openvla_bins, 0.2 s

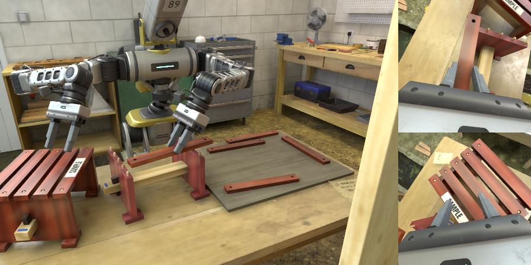R -393 38 846, -20 96 -18, -93 -13 35, 60. L -71 41 884, -48 88 3, -54 -32 78, 33. Base. Camera 580, -2 -92 -38

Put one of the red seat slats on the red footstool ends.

128 128 128 128 128 128 138 117 138 125 128 136 132 0 128 128 128
